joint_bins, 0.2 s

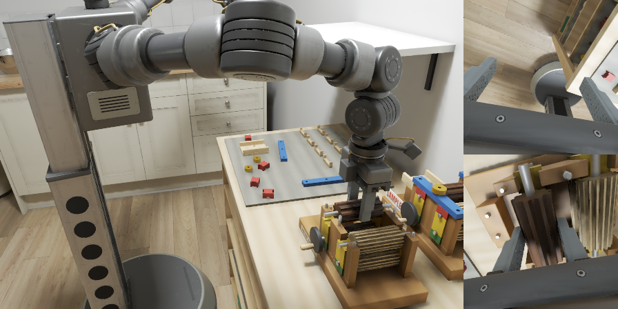R joints 114 62 -133 84 -70 13 -61, 487 -571 132, 0 0 -100, -15 -99 0, 43. L joints 118 34 -125 97 -70 21 149, 552 310 220, 0 0 -100, 0 -100 0, 110. Torso joints 742. Base. Camera 68 -1049 575, 27 85 -46, 95 -32 -5

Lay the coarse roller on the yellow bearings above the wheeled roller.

125 128 130 127 128 127 127 77 128 128 128 128 128 128 128 255 128 128 128 128
